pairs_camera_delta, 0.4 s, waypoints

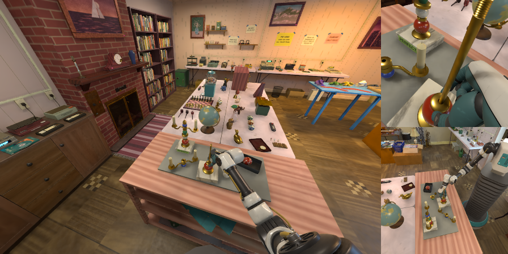R 121 227 812, -40 75 52, -4 -58 81, 16, tips 15 25 124, 16 68 125, 6 44 63, -10 43 56, -22 42 51. Base. Camera 1556, 0 -81 -58

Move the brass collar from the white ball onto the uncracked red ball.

position x=+0 y=+1 z=+0 rotation rx=+0.0 ry=+0.0 rz=+0.0 grip=+15 thumb thumb_x=+0 thumb_y=-11 thumb_z=+0 index index_x=-1 index_y=+10 index_z=+0 middle middle_x=+0 middle_y=-1 middle_z=+6 ring ring_x=+0 ring_y=-2 ring_z=+4 little little_x=+0 little_y=-1 little_z=+3 | base forward=+0 left=+0 turn_left=+0.0
